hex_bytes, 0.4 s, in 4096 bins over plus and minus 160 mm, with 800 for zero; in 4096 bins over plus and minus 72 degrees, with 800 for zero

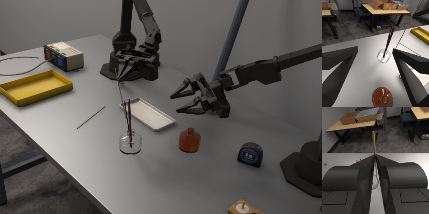R -92 506 1052, -48 43 -77, -81 13 58, 2. L 79 532 964, -89 42 -18, -23 -9 97, 66. Camera 729, 3 49 87, 100 -6 0

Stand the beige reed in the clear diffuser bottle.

7A25D37D589D8866FCFFF7FD8037FC7F87FE803008
